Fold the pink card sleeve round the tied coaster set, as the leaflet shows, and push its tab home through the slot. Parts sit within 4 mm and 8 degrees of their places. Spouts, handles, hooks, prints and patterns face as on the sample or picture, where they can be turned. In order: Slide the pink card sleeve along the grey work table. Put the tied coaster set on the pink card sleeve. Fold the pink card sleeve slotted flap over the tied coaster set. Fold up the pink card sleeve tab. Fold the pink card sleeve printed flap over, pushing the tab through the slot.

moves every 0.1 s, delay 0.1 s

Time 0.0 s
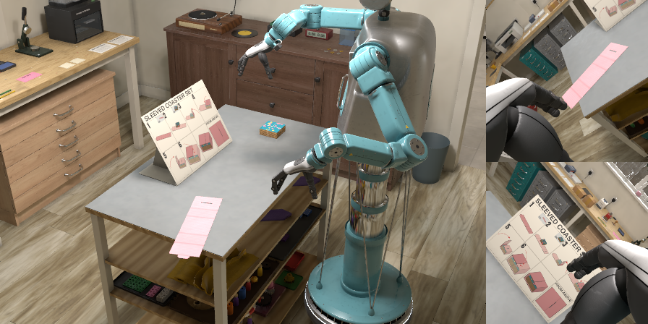C530 R506722797500600500405500532096t515488623i521606624m504606625e562685855 L535756646500600500595500469096t515512623i521394624m504394625e620730660

hold
R500501500
R500502500e500507500
R500505500e500514500 L500499500
R500507500e499517498 Le499504498
R500509500e499518498 Le499506497
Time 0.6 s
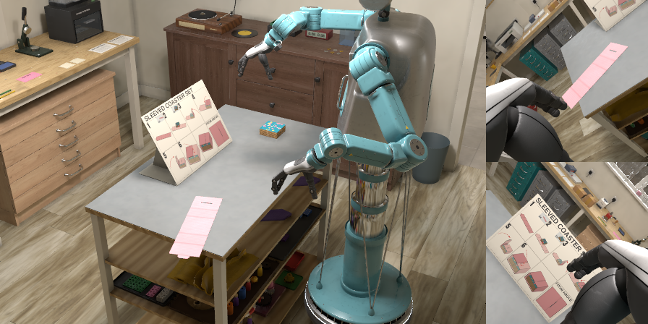C530 R506723797500600500405500531096t515488623i521606624m504606625e562687855 L535756646500600500595500469096t515512623i521394624m504394625e620730659

R500511500e499519498 Le498507497
R500513500e498522498 Le498508496
R500514500e498523498 Le498509495
R500516500e498525498 Le497511495
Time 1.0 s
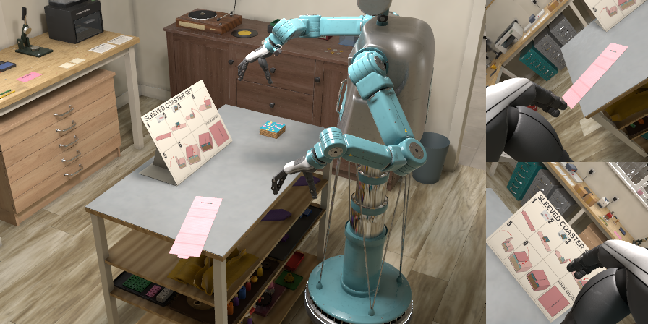C530 R506727797500600500405500532096t515488623i521606624m504606625e562696854 L535756646500600500595500469096t515512623i521394624m504394625e619733658

R499517500e497526498 Le496511495
R500520500e497528498 Le496512494
R500521500e497529498 Le495513494
R500521500e497530498 L500499500e494513494
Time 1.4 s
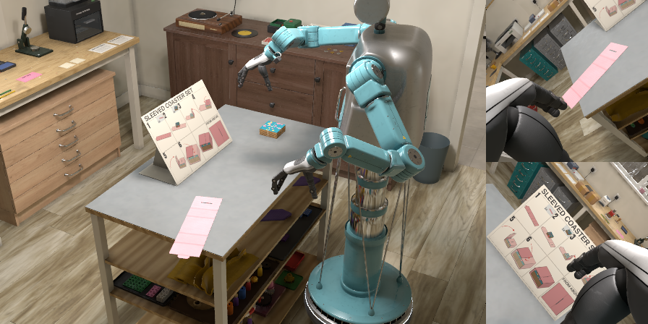C530 R506735797500600500405500531096t515488623i521606624m504606625e561707853 L535756646500600500595500469096t515512623i521394624m504394625e618738656

R500522500e497530498 Le494512494
R500523500e497530498 Le494512494
R500523500e497530498 Le494512494
R500523500e497531498 Le494512494
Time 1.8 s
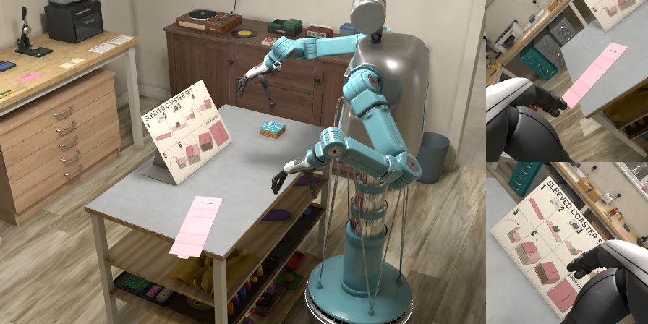C530 R506745797500600500405500532096t515488623i521606624m504606625e559720853 L535756646500600500595500469096t515512623i521394624m504394625e616743654

R500524500e497531498 Le493512494
R500523500e496530498 Le493512495
R500522500e496530498 Le492512495
R500522500e496530497 Le492512495
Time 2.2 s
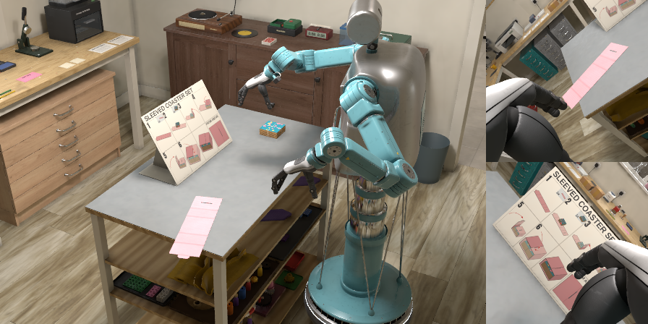C530 R506755797500600500405500531096t515488623i521606624m504606625e558733852 L535756646500600500595500469096t515512623i521394624m504394625e613748651

R500521500e496529497 Le492511495
R500519500e495528497 Le492511495
R500518500e494527497 L500501500e491511495
R500516500e494524497 Le491511496
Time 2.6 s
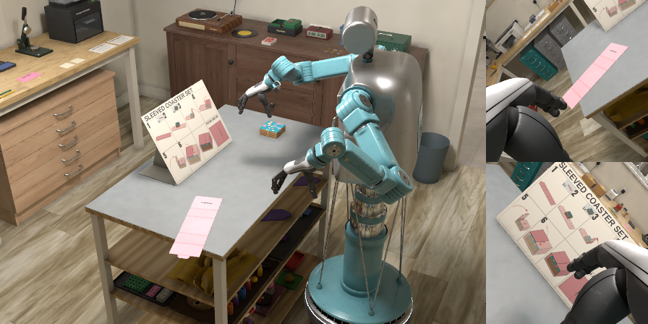C530 R506764797500600500405500532096t515488623i521606624m504606625e556745851 L535756646500600500595500469096t515512623i521394624m504394625e609753649

R499514500e495519499 Le492509497
R500512500e495513501 Le494506497
R501511500e496508502 Le495505498
R500509500e497506503 Le496504499
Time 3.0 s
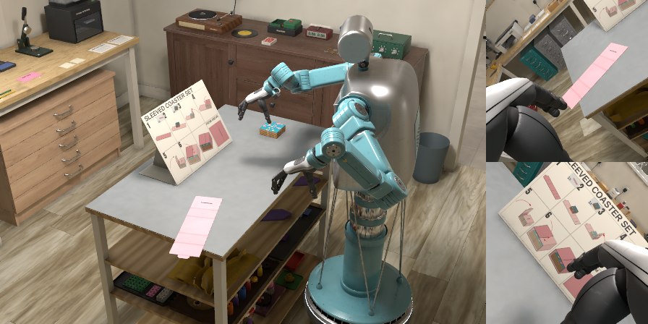C530 R506769797500600500405500532096t515488623i521606624m504606625e554753851 L535756646500600500595500469096t515512623i521394624m504394625e606757648

R500507500e498504502
R500505500e498503502
L500501500
hold
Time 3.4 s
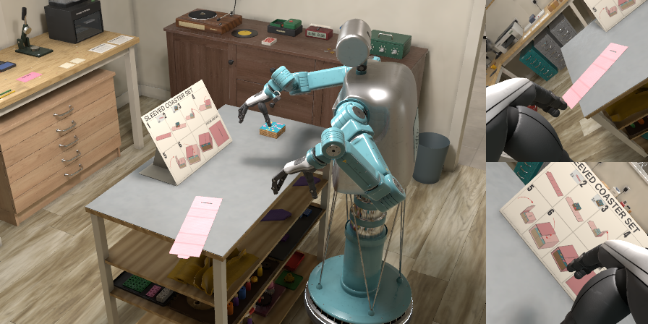C530 R506773797500600500405500532096t515488623i521606624m504606625e553755852 L535756646500600500595500469096t515512623i521394624m504394625e605758647

hold
hold
hold
B500502500
B499509501
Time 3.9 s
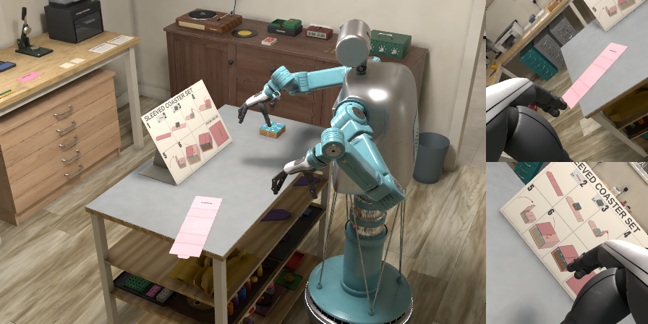C530 R506773797500600500405500531096t515488623i521606624m504606625e553755852 L535756646500600500595500469096t515512623i521394624m504394625e605759647

B499521504
B498534506
B497546507
R500500498 B496554508
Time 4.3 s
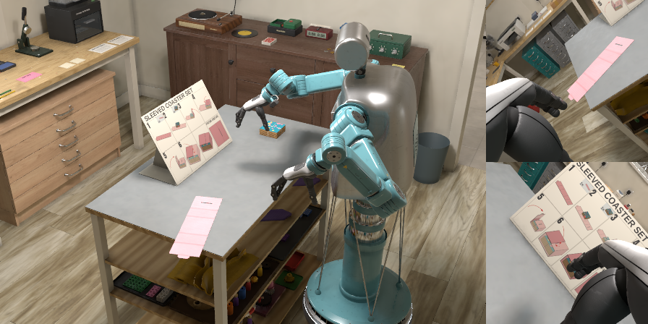C530 R503773786500600500405500530096t515488623i521606624m504606625e550755843 L534756635500600500595500470096t515512623i521394624m504394625e604759639

B496560510
B495562510
B495561510
L500500500 B496557509
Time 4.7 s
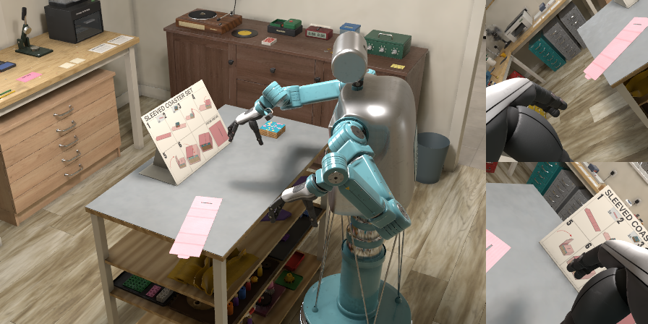C530 R497773760500600500404500528096t515488623i521606624m504606625e542755816 L532756610500600500596500472096t515512623i521394624m504394625e601759614

B497551508
B497541507
B498530505
B499517503
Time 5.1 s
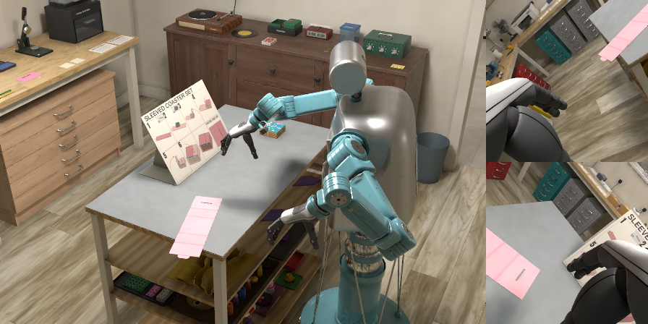C530 R491773732500600500403500525096t515488623i521606624m504606625e535755792 L530756583500600500597500475096t515512623i521394624m504394625e599759592

hold
hold
hold
hold
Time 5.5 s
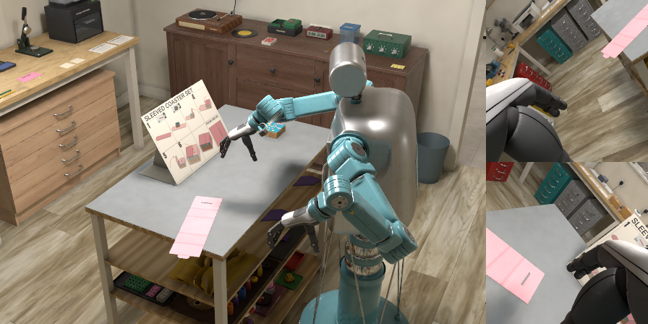C530 R491773730500600500403500525096t515488623i521606624m504606625e534755787 L530756581500600500597500475096t515512623i521394624m504394625e599759587

hold
hold
hold
Li500499500
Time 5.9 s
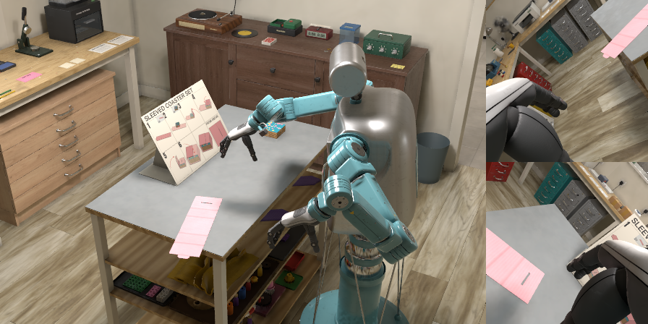C530 R491773730500600500403500525096t515488623i521606624m504606625e534755787 L530756581500600500597500475096t515512623i521394624m504394625e599759587

Lt500505498i500493497m500497498
Lt500513494i500486493m500489494
Lt500520488i500479486m500485490
Lt500519486i500480485m500480486
Lt498512490m500486489
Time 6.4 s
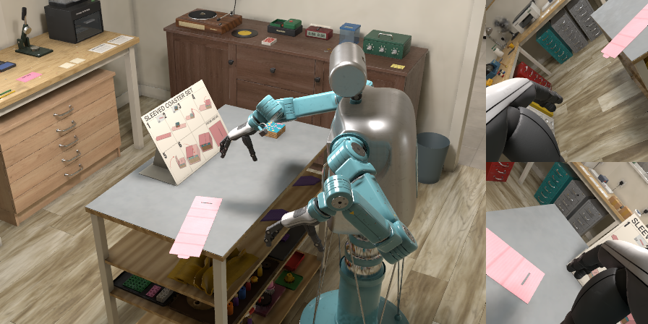C530 R491773730500600500403500525096t515488623i521606624m504606625e534755787 L530756581500600500597500475096t515527615i521379616m504382618e599759587

Lt500506493i500494493m500491492
hold
hold
Lm500499500
Le493506500
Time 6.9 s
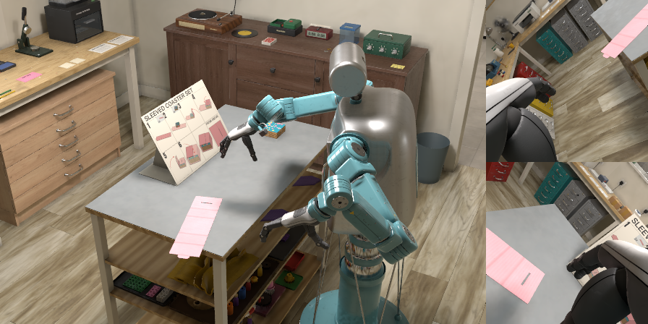C530 R491773730500600500403500525096t515488623i521606624m504606625e534755787 L530756581500600500597500475096t515536606i521370607m504370608e599759587

Le487511500
Le486512500
R502502507500502500500e500497507 L497504504
R504503516500506500500e501492516 L493510510e502505503
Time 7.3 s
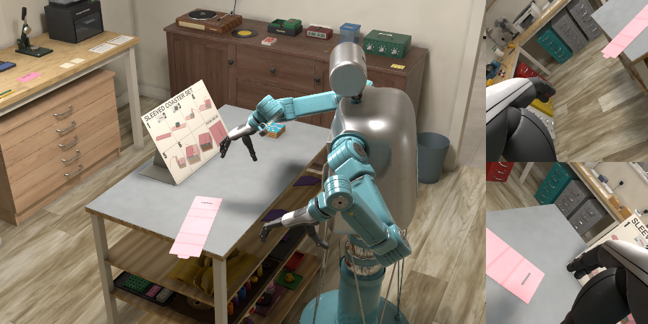C530 R491773730500600500403500525096t515488623i521606624m504606625e534755787 L530756581500600500597500475096t516536606i521370607m504369608e595762587

R508505530500511500500e505485529 L488520519e507508506
R511508543500516500500e509481539 L482529528500501500500
R513510551500519500500e513480544 L478534534500502500500
R514511554500520499500e517482542 L476535536500503500500
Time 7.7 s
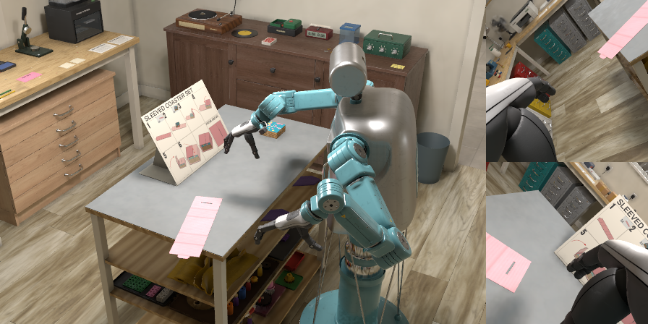C530 R494775741499600500408499539096t515488623i521606624m504606625e536750799 L526764588500600500597500475096t515536606i521370607m504369608e597766590

R514511554500521499500e520485540 L475534536500503501500
R514510554500521499500e523488537 L475532537500504501500
R514510554500520500500e525486535 L474531539500505501500
R514511554500520500500e526480533 L473530539500506501500
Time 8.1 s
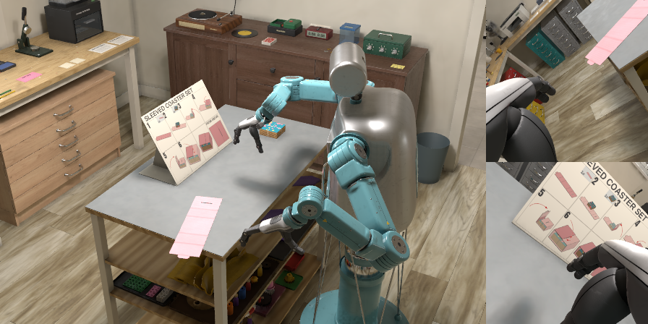C530 R500780764500600500424500564096t515488623i521606624m504606625e544744816 L515778604500600500596500470096t515536606i521370607m504369608e596770592

R514511554501520499500e527477531 L473528540501506500500
R514510554500520499500e529476528 L473526541501507500500
R514510554500520500500e530477525 L472525541500509501500
R514511554500520500500e530479522 L471523542500510501500
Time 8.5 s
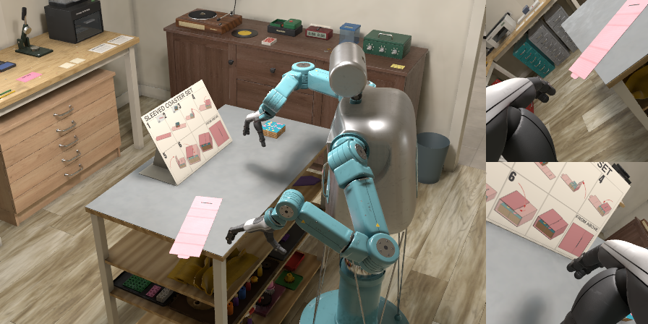C530 R506784787500600500445500584096t515488623i521606624m504606625e556735829 L504790621501600500592499462096t515536606i521370607m504369608e588770590

R514510554500520500500e529487518 L470521543500511501500
R514510553500521499500e529497516 L470519543500512500500
R513510550500519499500e526504513 L472516541500513500500
R512509546501517500500e523505511 L474513537501512501500e452480498
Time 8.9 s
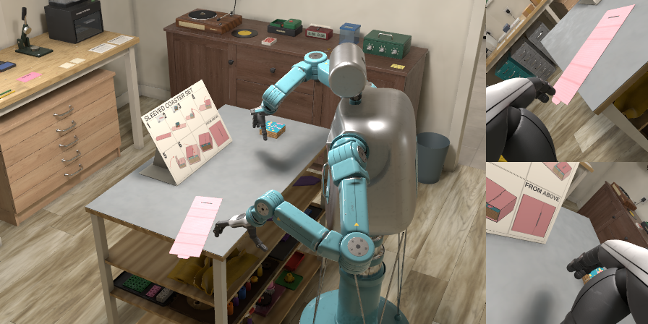C530 R513788810500600499473501596096t515488623i521606624m504606625e569729838 L492799639501600500585499448096t515536606i521370607m504369608e570765586

R511509542501516500500e521505509 L475512534501512501500e456491505
R510508540501515500500e519503507 L475509531500512501500e461510515
R510508540500515500500 L476507531500512500500e465526524
R511508543500516500500 L475507536501514500500e465532532
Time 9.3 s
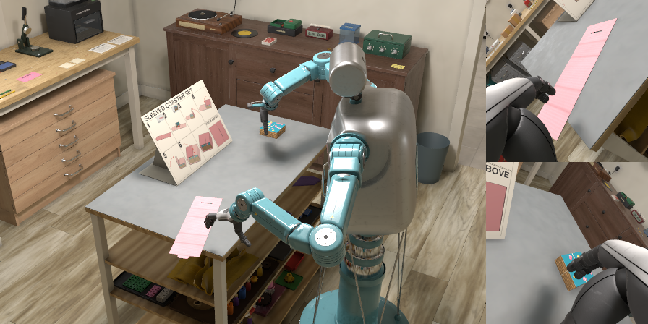C530 R518792828500600500496500600096t515488623i521606624m504606625e579731842 L482804654500600499574500433096t515536606i521370607m504369608e551762588

R512509548500518500500 L471507541500517500500
R513510552501519500500 L469506545500520501500
R514511554501520500500 L469505546500522501500
R513512552501519500500 L469503546500523501500
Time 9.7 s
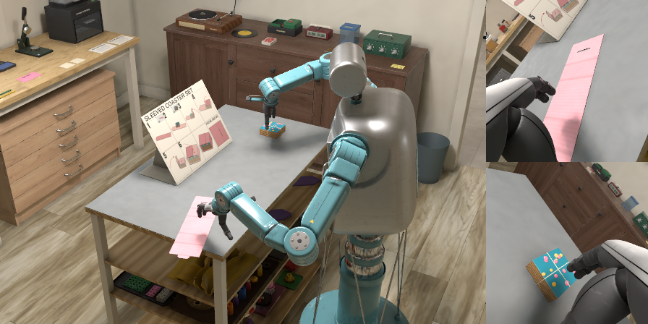C530 R523796848500600499522501598096t515488623i521606624m504606625e585733844 L471807671500600500556499417096t515536606i521370607m504369608e535774604

R513515548500518500500 L469502546500524500500
R510517538500514500500 L473507541500522500500
R506517523501509500500 L479518531501517501500
R502513510e497501499 L487526518501510501500
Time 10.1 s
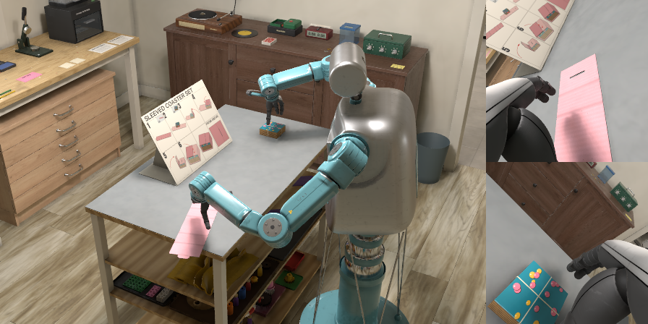C530 R528802868500600499546501589096t515488623i521606624m504606625e587735844 L459809690501600499525499403096t515536606i521370607m504369608e518775625

L494526507500504501500
L498519501
L501510500500500500500
R500500500
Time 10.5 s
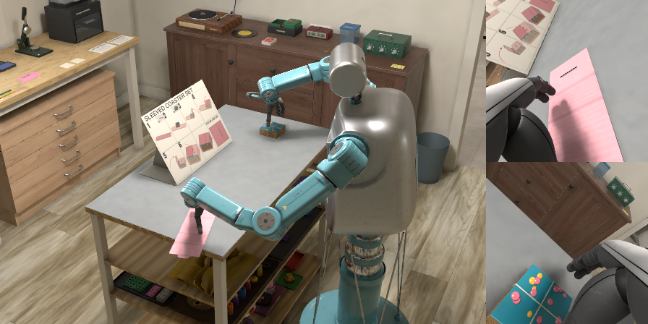C530 R529806870500600500549500587096t515488623i521606624m504606625e586736844 L455819695500600500516500401096t515536606i521370607m504369608e516776633

L500500499
hold
hold
L497505499
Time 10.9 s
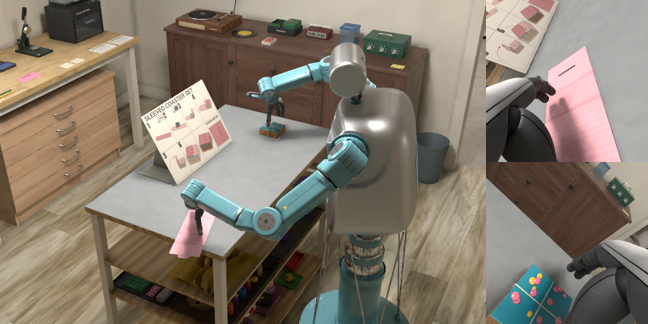C530 R529806870500600500549500587096t515488623i521606624m504606625e586736844 L455820695500600500516500401096t515536606i521370607m504369608e516777633

L495510498501500501500
L496512499
L499512500
L501508504
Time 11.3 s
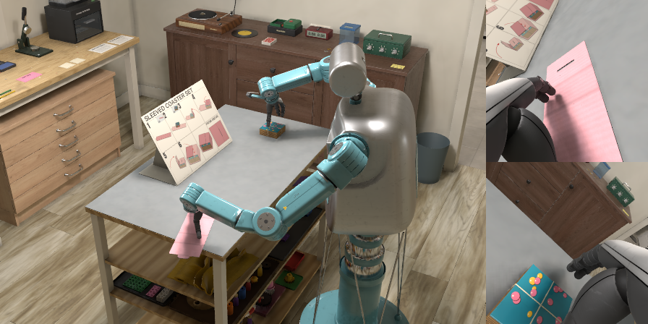C530 R529806870500600500549500587096t515488623i521606624m504606625e586736844 L454823694499600501516501401096t515536606i521370607m504369608e516777634

L503503508500501500500
L507503517500504499500
L509502524500506499500
L510502528499506500500m501501501
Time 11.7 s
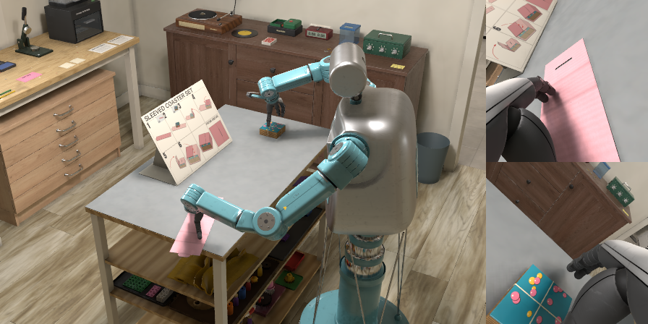C530 R529806870500600500549500587096t515488623i521606624m504606625e586736844 L455825696499600501515502401096t515537606i521370607m504369608e516778636

R500500500 L510502529499506500500t500499501
L511502529500506500500m501502501
L511502528500506500500
L511502529499507500500
